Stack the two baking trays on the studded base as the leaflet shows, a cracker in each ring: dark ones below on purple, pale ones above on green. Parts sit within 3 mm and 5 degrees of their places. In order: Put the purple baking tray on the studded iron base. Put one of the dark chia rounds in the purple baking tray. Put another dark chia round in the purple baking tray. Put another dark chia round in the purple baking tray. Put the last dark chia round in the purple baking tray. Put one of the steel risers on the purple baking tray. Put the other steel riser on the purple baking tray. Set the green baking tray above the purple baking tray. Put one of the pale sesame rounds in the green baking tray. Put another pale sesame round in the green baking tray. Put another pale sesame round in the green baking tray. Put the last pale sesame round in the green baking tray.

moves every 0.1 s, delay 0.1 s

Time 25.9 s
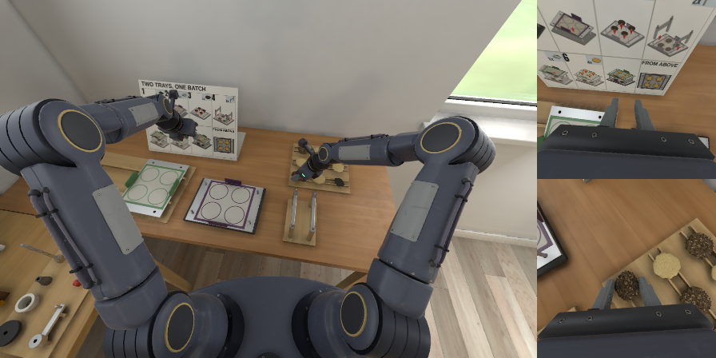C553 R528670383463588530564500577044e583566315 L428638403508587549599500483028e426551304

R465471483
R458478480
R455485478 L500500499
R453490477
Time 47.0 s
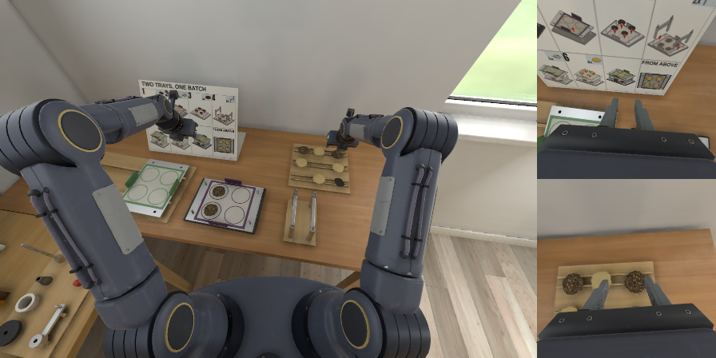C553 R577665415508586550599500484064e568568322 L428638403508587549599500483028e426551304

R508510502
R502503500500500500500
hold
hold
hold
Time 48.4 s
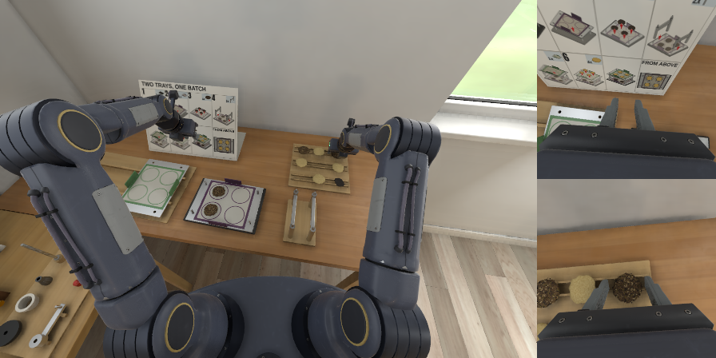C553 R579675417509586550599500483064e569575326 L428638403508587549599500483028e426551304

hold
hold
R500499499500500500497
hold
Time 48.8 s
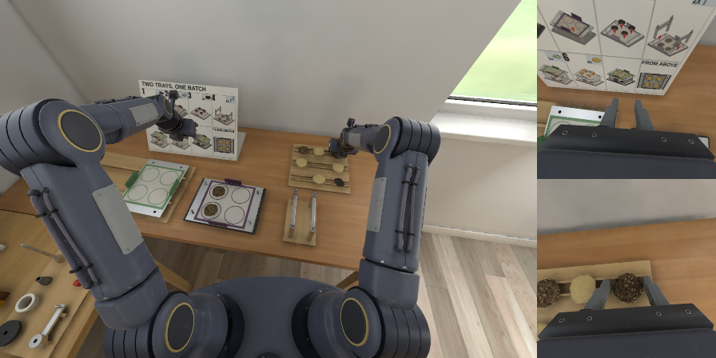C553 R579675417509586550599500483057e569575326 L428638403508587549599500483028e426551304

R500499499501500500497
hold
R500499499500500500497
R500499499
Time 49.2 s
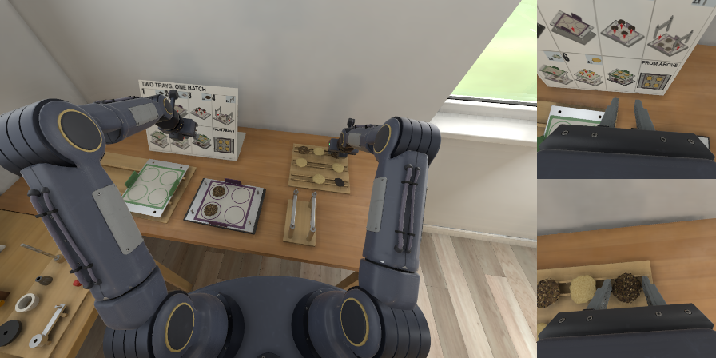C553 R579675417509586551599500483051e569574326 L428638403508587549599500483028e426551304

R500499499500500500497
hold
hold
hold
hold
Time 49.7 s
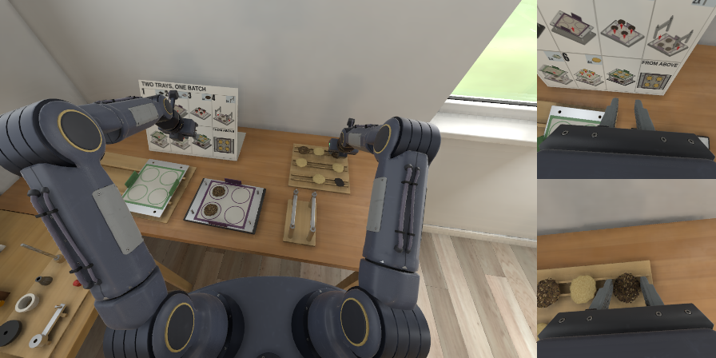C553 R579675417509586551599500483048e569574326 L428638403508587549599500483028e426551304

hold
R500499499500500500497
R500499499500500500496
R500499499500500500509
hold
R500499499500500500497
R500499499500500500496
R500499499500500500509
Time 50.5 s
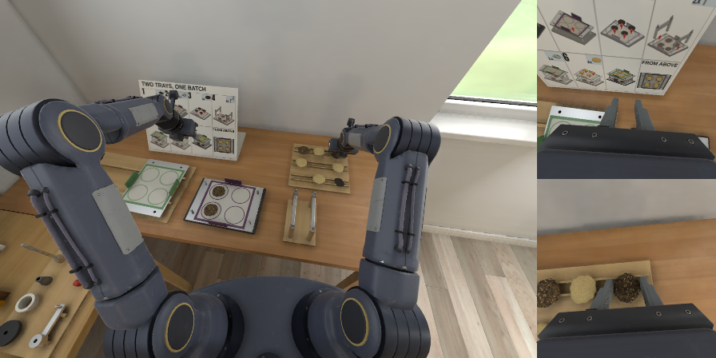C553 R579675417509586550599500483048e569574326 L428638403508587549599500483028e426551304

hold
hold
R500499499500500500497
hold
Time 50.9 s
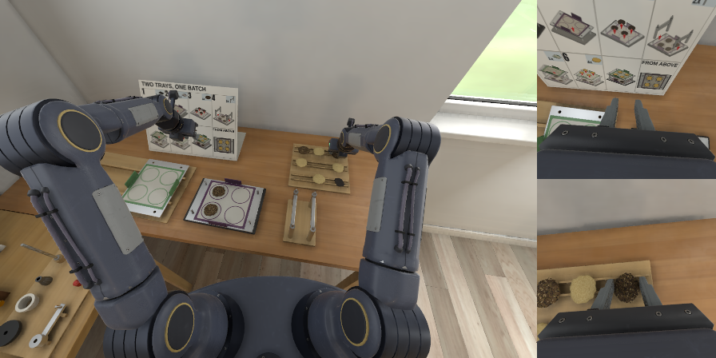C553 R579675417509586550599500483046e569574326 L428638403508587549599500483028e426551304

hold
hold
hold
hold
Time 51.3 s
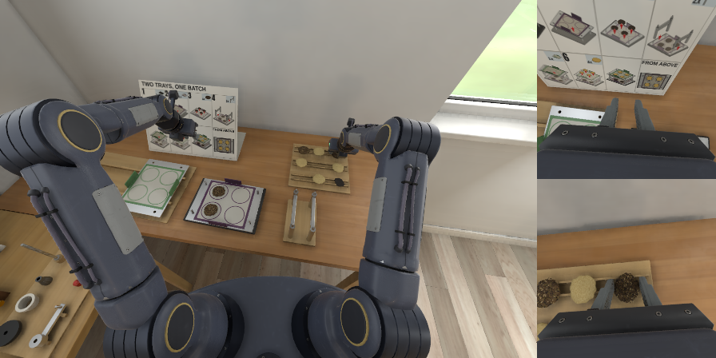C553 R579675417509586550599500483044e569575326 L428638403508587549599500483028e426551304

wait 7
R498485497
R494471494
R483465487501499500500
R472468480500497500500
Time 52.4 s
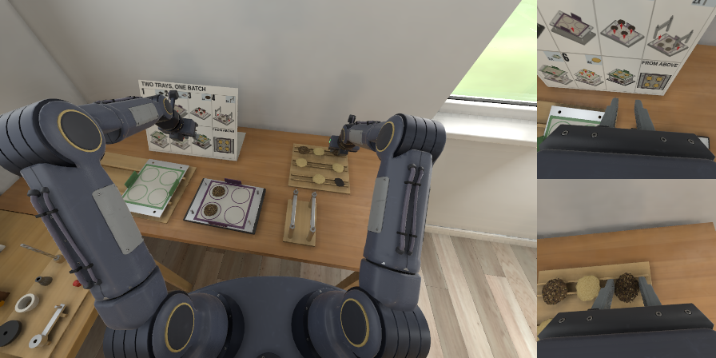C553 R578669416509586550599500483044e568570324 L428638403508587549599500483028e426551304

R464473475500496500500
R460480472500496500500
R459487471499497500500
R457490469499496500500
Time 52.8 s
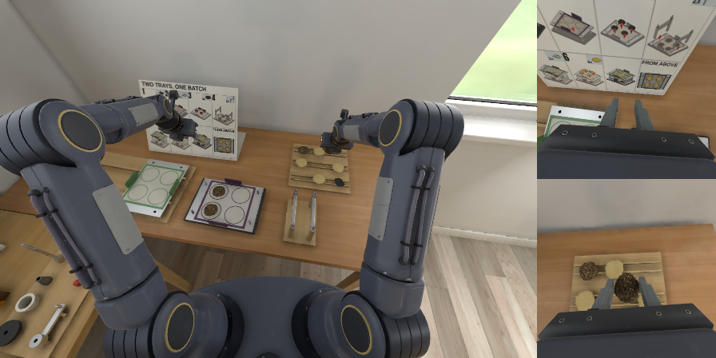C553 R561657404506586551599500489044e557554313 L428638403508587549599500483028e426551304

R457492469500496500500
R458494470500496500500
R456495469500496500500
R457497469500496500500
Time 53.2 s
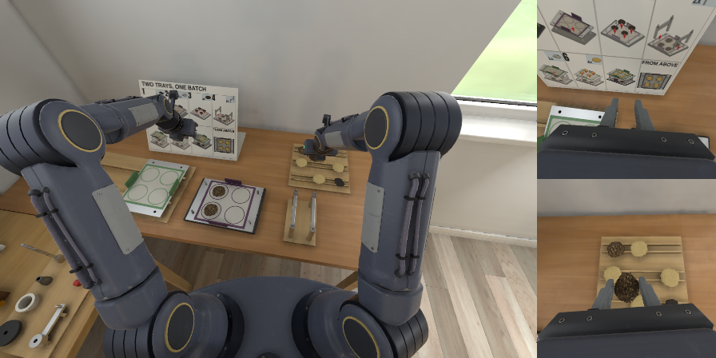C553 R542654391503586551600500495044e544547305 L429638403508587549599500483028e426551304

R457498469499496500500
R458499470499496500500
R457500469500496500500
R457500469500496500500
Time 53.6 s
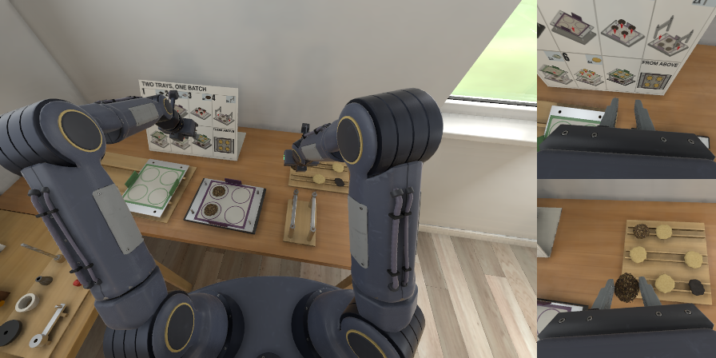C553 R523653378500586551600500501044e531543296 L429638403508587549599500483028e426551304

R458500470500496500500
R459502470500496500500
R458503469500496500500
R458504469499496500500
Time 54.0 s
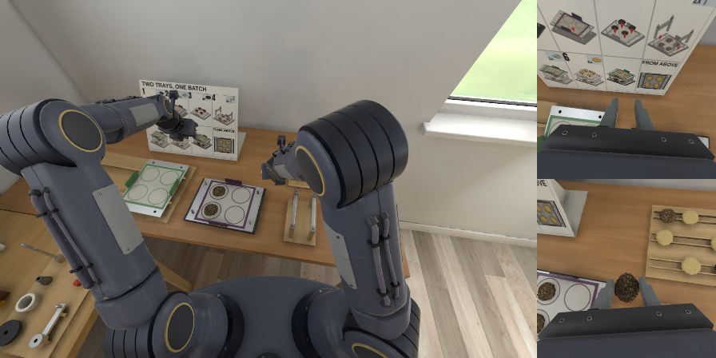C553 R504654366497586551600500507044e517543286 L429638403508587549599500483028e426551304

R458505469499495500500
R459507471500495500500
R460510471500496501500
R460514471500496501500
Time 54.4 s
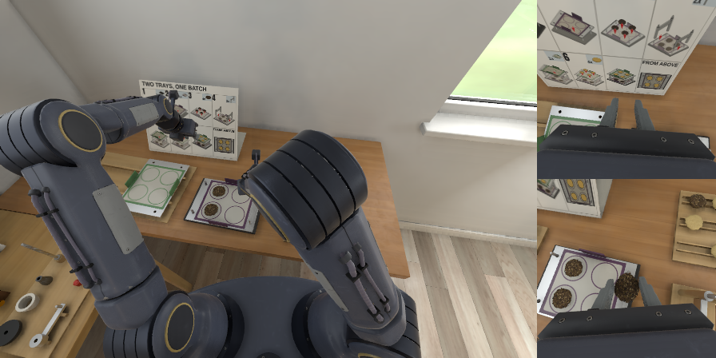C553 R485657353494586550599499514044e505546276 L429638403508587549599500483028e426551304

R463520473500497500500
R469525476500498500500
R480526484
R492522493500499501500
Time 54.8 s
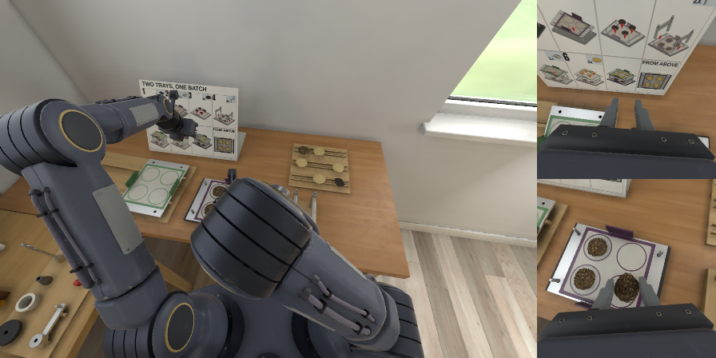C553 R471667342492586550598499517044e493555269 L429638403508587549599500483028e427551304

R499513497
R501504498
hold
hold
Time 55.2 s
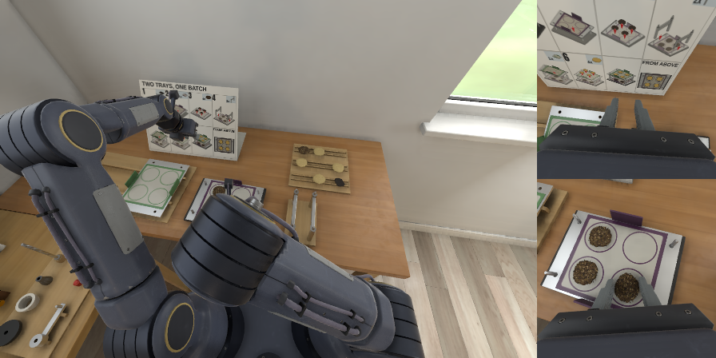C553 R469672341491586550598500518044e490557269 L429638403508587549599500483028e427551304

hold
R501502501
R501505501
R501505501
R501503500
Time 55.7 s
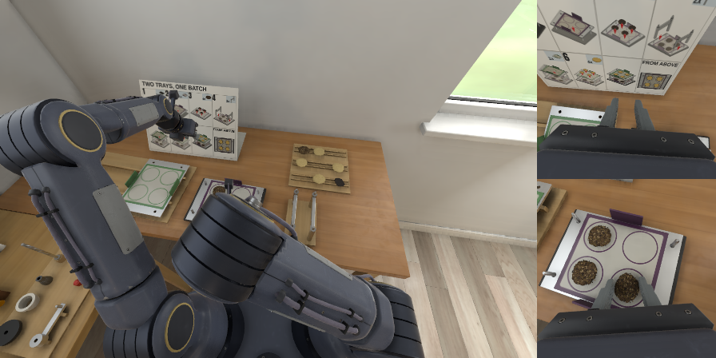C553 R469673342491586550598500518044e489558270 L429638403508587549599500483028e426551304

R501501500
hold
hold
R501499499
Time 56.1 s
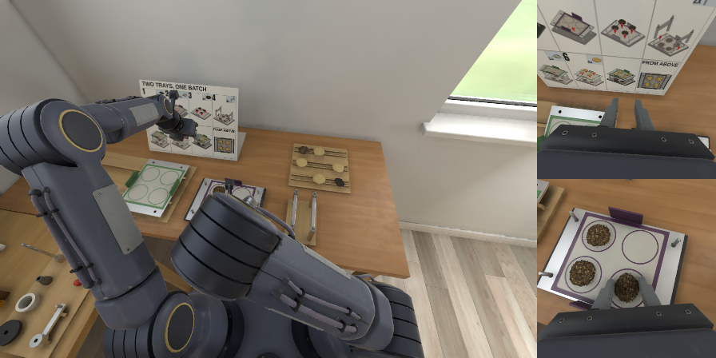C553 R469674342491586550598500518044e489559271 L429638403508587549599500483028e427551304

R501499499500500500520
hold
hold
hold
hold
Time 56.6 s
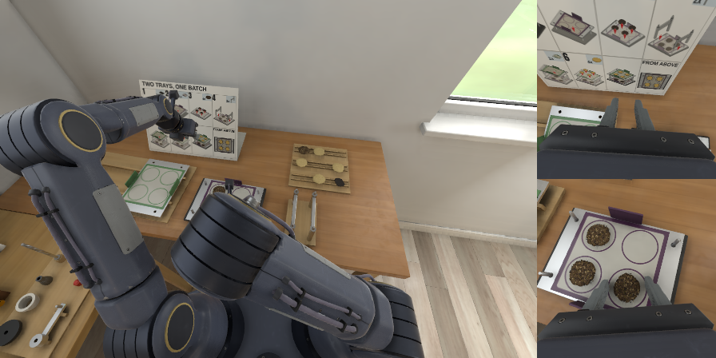C553 R469674342491586550598500518064e489558271 L429638403508587549599500483028e427551304

hold
R506486495
R512472494
R523470506500502500500
R534474523500504500500
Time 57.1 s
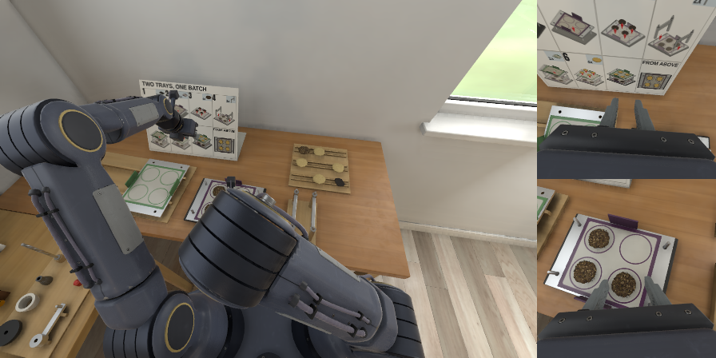C553 R475665342491586550599500517064e497551270 L429638403508587549599500483028e427551305

R537482534500505500500
R538488538500505500500
R537492541501506499500
R536494542501506500500
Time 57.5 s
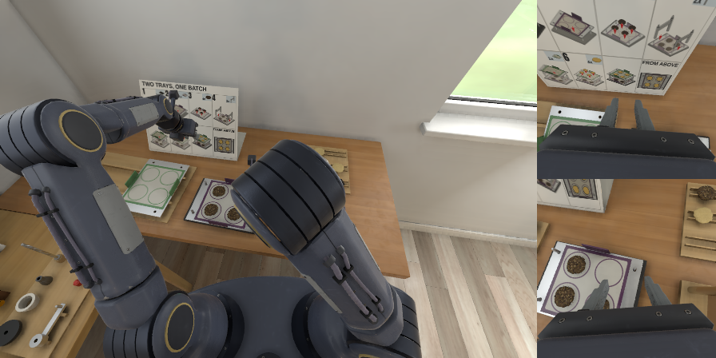C553 R490659358495586551600500509064e507547282 L429638403508587549599500483028e426551304

R536496542501505500500
R536497541500505500500
R535498542500506500500e527506535
R535499543501505500500
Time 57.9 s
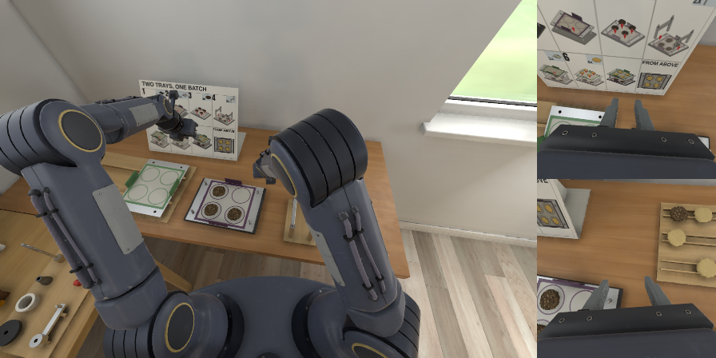C553 R506658377500586551600500501064e518549297 L429638403508587549599500483028e426551304

R535500543501505500500
R534500542501505500500
R534500543501505500500
R534502541500505500500
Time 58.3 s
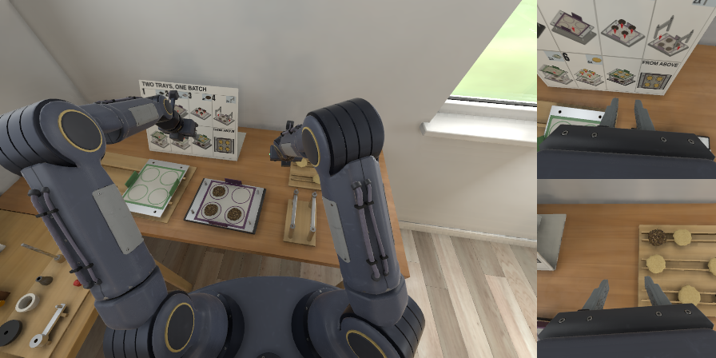C553 R519659394503586551600500494064e527553307 L429638403508587549599500483028e426551304

R535503542500506500500
R533505541501505500500
R533508541501504500500
R531511538501504500500
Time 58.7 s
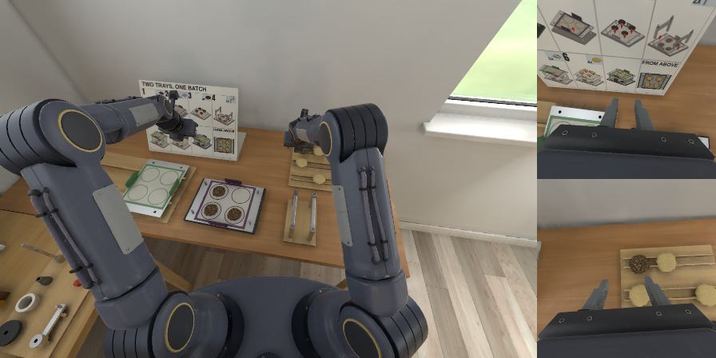C553 R535661415508586551599499486064e539565322 L429638403508587549599500483028e426551304

R522515526
R513517515
R505510506
hold
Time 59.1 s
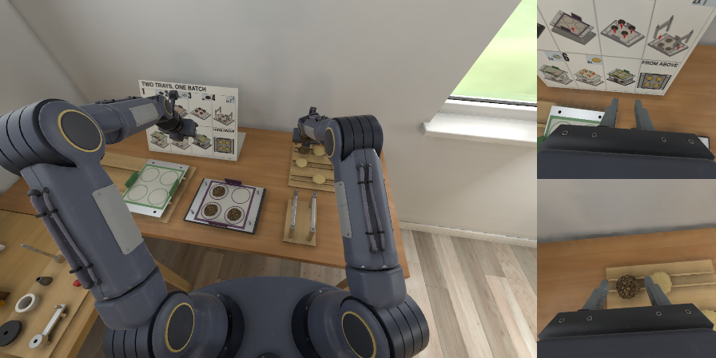C553 R542668423509586551599499484064e542573327 L429638403508587549599500483028e426551304

hold
R500499499500501500500
hold
hold
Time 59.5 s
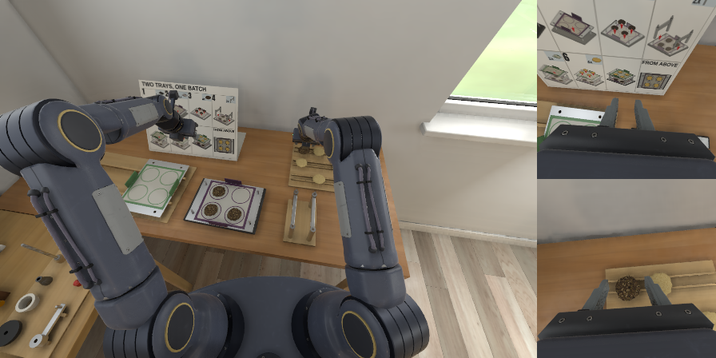C553 R542668424509586551599500483064e542574328 L429638403508587549599500483028e426551304

hold
R501508498
R501516498
R501518498
R500513499
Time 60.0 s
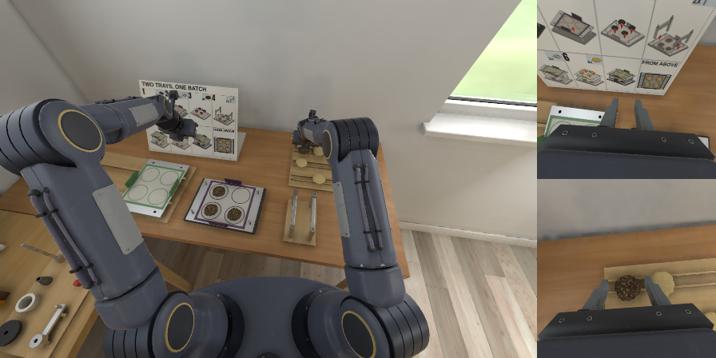C553 R542671423509586551599499483064e542576329 L429638403508587549599500483028e426551304

R500507499
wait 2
R501499499500500500497
R501499499500500500496
hold
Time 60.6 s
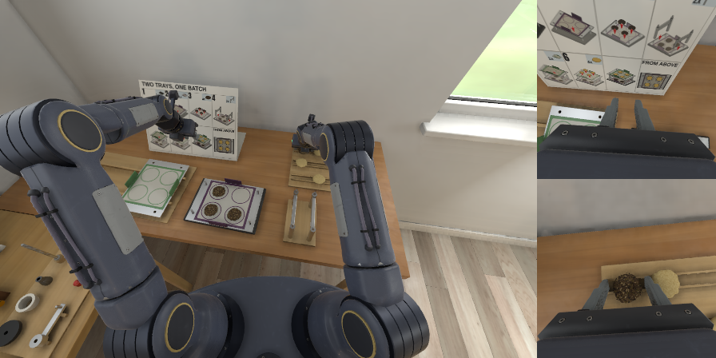C553 R542675423509586551599499483064e541579330 L429638403508587549599500483028e426551304

hold
hold
R500499499500500501497
hold
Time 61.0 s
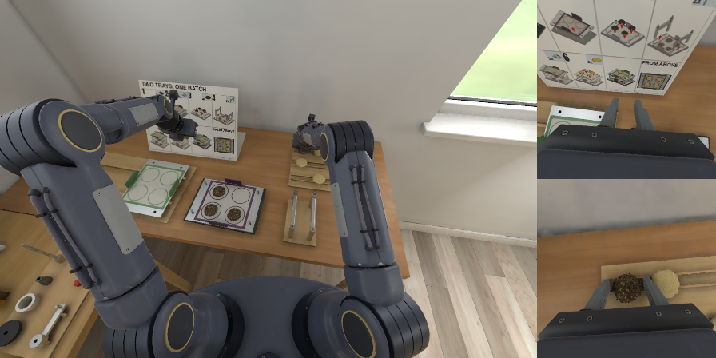C553 R542675423509586551599500483057e542579330 L429638403508587549599500483028e426551304

R500499499500500500497
R500499499
R500499499500500500497
hold
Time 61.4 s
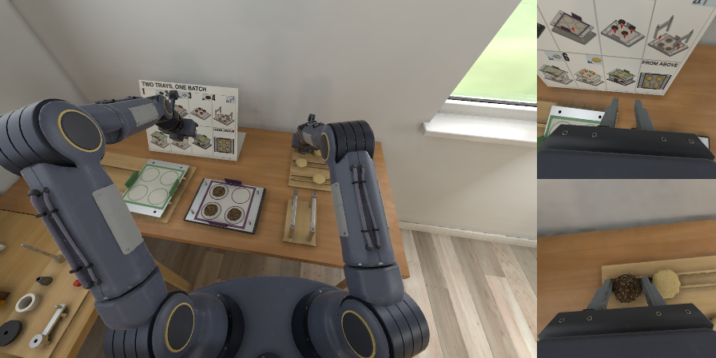C553 R542675423509586551599500483052e542579330 L429638403508587549599500483028e426551304

hold
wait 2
R501500499501500500497
R501500499501500500496
hold
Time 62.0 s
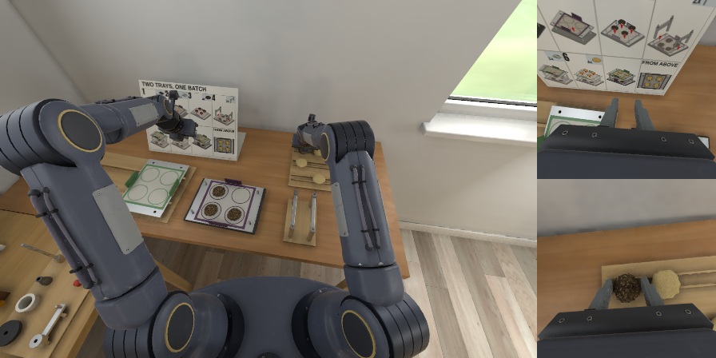C553 R542675424509585551599500483049e541578330 L429638403508587549599500483028e426551304

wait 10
R500499499500500500497
R500499499500500500509
hold
hold
R501499499500500500497
R501499499500500500496
R501499499500500500509
hold
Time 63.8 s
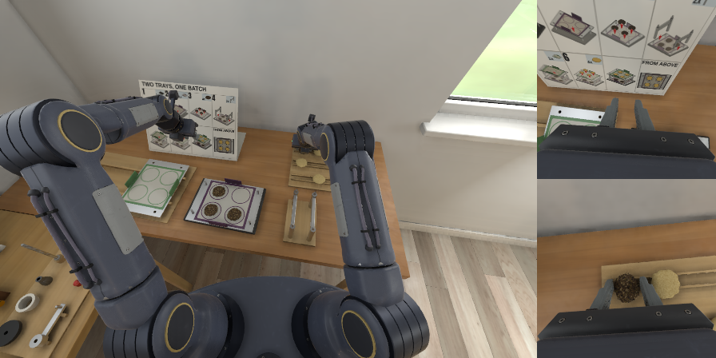C553 R542675423509585551599500483047e541578330 L429638403508587549599500483028e426551304

R500499499
R500499499500500500497
hold
hold
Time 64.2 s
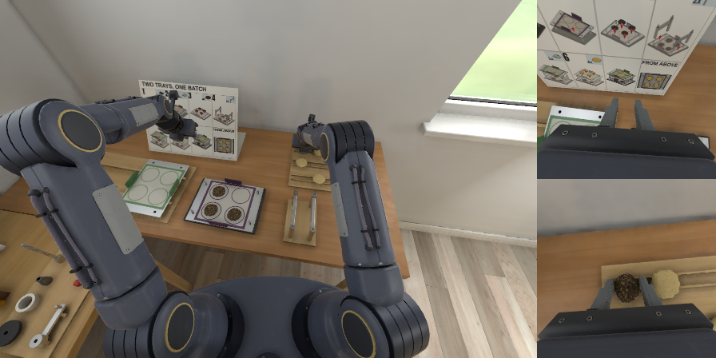C553 R542675423509586551599500483046e541579330 L429638403508587549599500483028e426551304

R500499499500500500509
R500499499500500500497
hold
hold
hold
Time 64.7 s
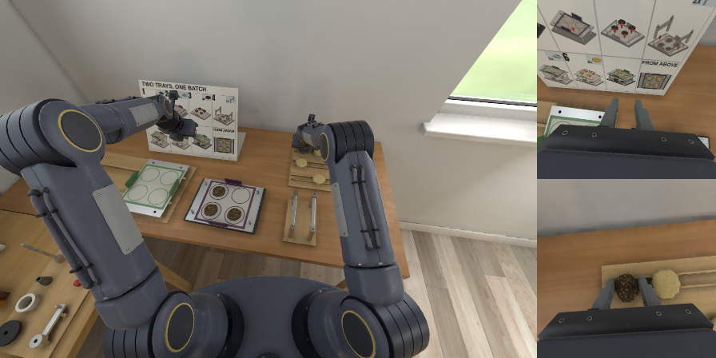C553 R542675423509586551599500483043e541579330 L429638403508587549599500483028e426551304

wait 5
R497487496
R492475491
R482473481
R471479472
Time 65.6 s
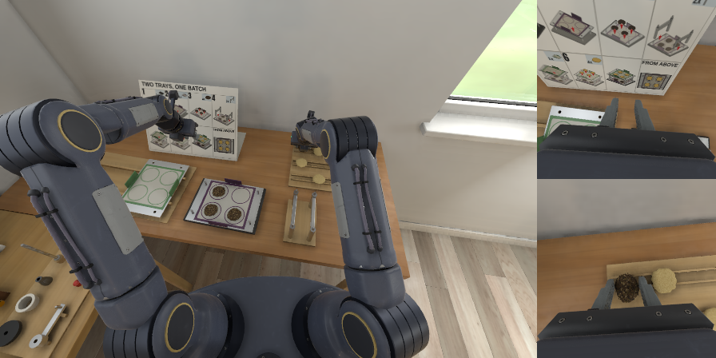C553 R538668420509585551599500483043e539571326 L429638403508587549599500483028e426551304

R464485467
R464491466
R463494465
R464496466
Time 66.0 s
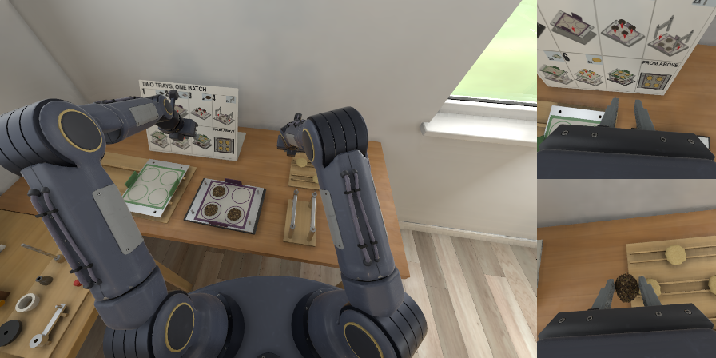C553 R522663405509585551599500483043e526562316 L429638403508587549599500483028e426551304

R464497466
R463498465
R463499465
R463500464
